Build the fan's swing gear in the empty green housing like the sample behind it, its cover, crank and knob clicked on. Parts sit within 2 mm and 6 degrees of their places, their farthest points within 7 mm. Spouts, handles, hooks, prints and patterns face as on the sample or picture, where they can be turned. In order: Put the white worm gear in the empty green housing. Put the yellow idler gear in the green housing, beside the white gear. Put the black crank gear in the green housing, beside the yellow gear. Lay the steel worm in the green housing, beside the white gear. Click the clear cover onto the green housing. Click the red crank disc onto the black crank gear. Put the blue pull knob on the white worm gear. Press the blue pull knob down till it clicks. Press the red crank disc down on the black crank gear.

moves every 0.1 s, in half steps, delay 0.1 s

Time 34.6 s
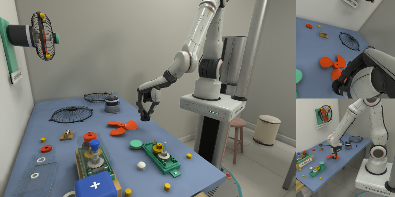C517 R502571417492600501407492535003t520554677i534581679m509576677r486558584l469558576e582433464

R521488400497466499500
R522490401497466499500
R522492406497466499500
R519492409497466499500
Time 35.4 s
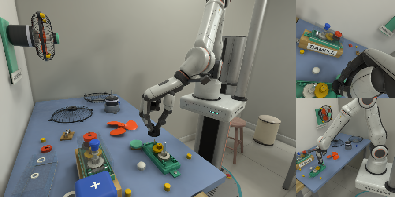C517 R510570380493600498401493491003t520554677i534581679m509576677r486558584l469558576e581435455

R501514497
hold
hold
hold
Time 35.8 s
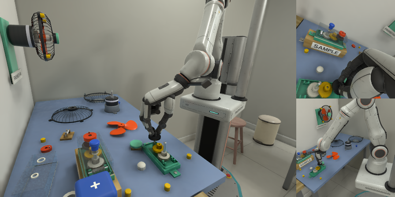C517 R510571379494600497401493490003t520554677i534581679m509576677r486558584l469558576e580435454

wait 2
R500504500
R500508500
R502510499
R501508502
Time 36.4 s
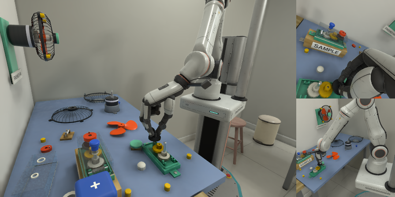C517 R510573379494600497401493490003t520554677i534581679m509576677r486558584l469558576e580436453

R501510502
R501510502
R501510502
R501510502
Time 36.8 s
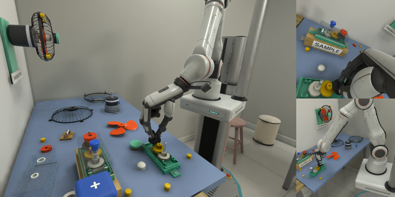C517 R510575379494600497401493490003t520554677i534581679m509576677r486558584l469558576e579436451

R499510503
R499506503
Rt503504499i499494498r500501500
hold
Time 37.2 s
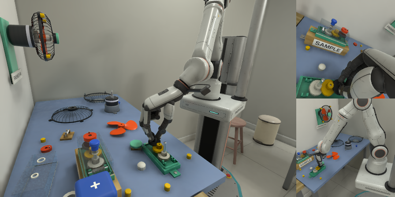C517 R510577379494600497401493490003t520554677i534581678m509576677r486558584l469558576e578437450

hold
R501498502t502503499i499497499
R501496502t500501500i500499500
Rt500499500i500501500m500501500
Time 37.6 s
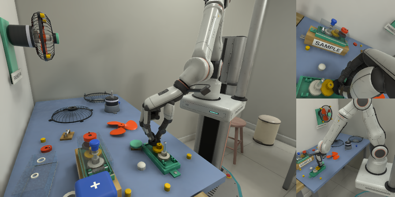C517 R510577379494600497401493490004t520553677i534581678m509576677r486559584l469558576e578437450

Rt500499500i500501500m500502500
Rt500498500i500502500m500503500
Rt500498500i500503500m500503500
Rt500496500i500504500m500506501r500499502l500499502
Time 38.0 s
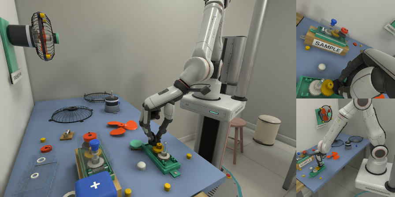C517 R510577379494600497401493490007t520551677i534582679m509577677r486559584l469558576e578437450

Rt501497500i500502500r500499503l500500504
Rt501500500i500498500m500502501l500500504
R501492502t501496500i500503499m500506500r500500503l500500504
R501482502t501491500i499509499m500511500r500500503
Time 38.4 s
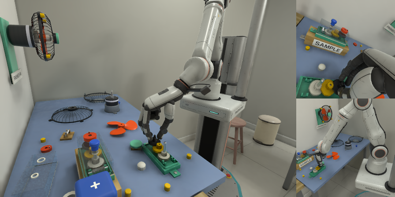C517 R510577379494600497401493490014t521548677i534585679m509583678r486558587l469558579e578437450

R495472508500494500500t500485500i500515500m500516500r500500503l500500502
R485464517503488501500t500483500i500517500m500517500r500500503l501499502
R467472536503480501500r500500503
R448486554504472500500
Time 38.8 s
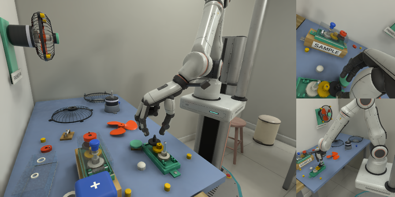C517 R509571380493600497401493486045t521534677i534600678m509600678r486558591l469557583e580435455

R435494566504468500500r500499502l501499501
R430494563504466500500
R428496558505464502500
R426498548505464502500
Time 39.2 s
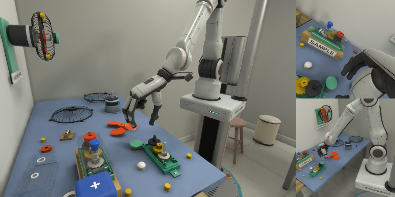C517 R496570392494600500407494463056t521527677i534605678m509605678r486557593l470556584e578433463

R424498538505466502500
R426496524504468505500
R427494515504468505500
R421494507506468504500
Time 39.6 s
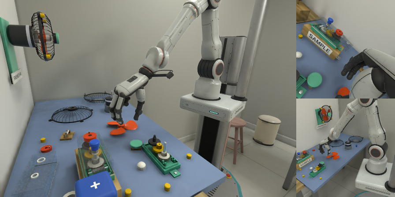C517 R478570401492600502423495437057t521527677i534605678m509605678r486557593l470555584e567436464

R415494501506466504500
R412496495504466505500
R410496490502464506500
R409496486502464506500
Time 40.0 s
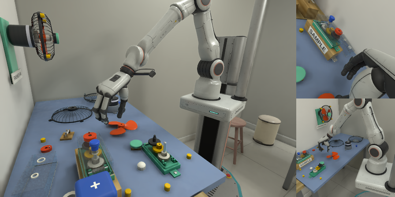C517 R462570401490599504439497421057t521527677i534605678m509605678r486557593l470555584e557440462

R411498487502464506500
R412498489501464508500
R414498493501466508500
R414498494501464508500
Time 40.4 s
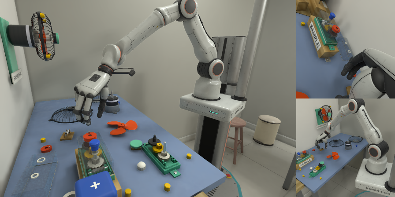C517 R440571398484599503467498406057t521527677i534605678m509605678r486557593l470555584e537454459

R418500499500464506500
R422502504500468506500
R432504507498472507500
R445506506498474507500
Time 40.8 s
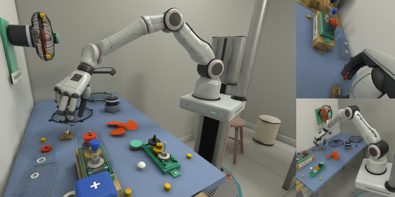C517 R422571398480598500493499400057t521527677i534605678m509605678r486557593l470555584e522469458

R464510505500482504500
R480516503499488503500
R492516501499494503500
hold
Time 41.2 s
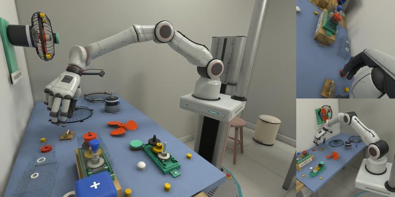C517 R414575399478598497506499400057t521527677i534605678m509605678r486557593l470555584e516479459

hold
hold
hold
hold
